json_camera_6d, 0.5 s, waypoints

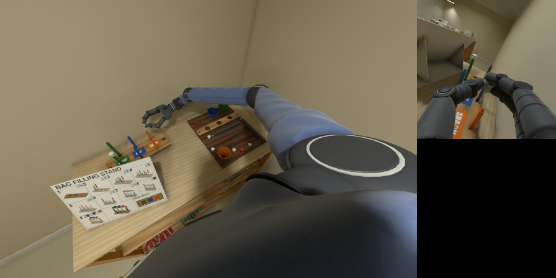R -393 -100 882, -78 58 -25, -62 -78 13, 5, tips 0 -15 175, 15 6 176, -15 18 178. Base. Head -31 53. Camera 867, 0 -60 -80
{"arm": {"position": [-0.393, -0.100, 0.882], "rotation": [0.120, -0.250, -0.961, -0.615, -0.778, 0.126], "gripper": 0.005, "thumb": [0.000, -0.015, 0.175], "index": [0.015, 0.006, 0.176], "middle": [-0.015, 0.018, 0.178]}, "base": [0.000, 0.000, 0.000], "head": [-0.548, 0.923]}

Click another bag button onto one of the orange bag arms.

{"arm": {"position": [-0.417, -0.082, 0.928], "rotation": [0.177, -0.276, -0.945, -0.577, -0.807, 0.128], "gripper": 0.000, "thumb": [0.000, -0.003, 0.170], "index": [0.015, 0.004, 0.175], "middle": [-0.015, 0.001, 0.171]}, "base": [0.000, 0.000, 0.000], "head": [-0.549, 0.923]}
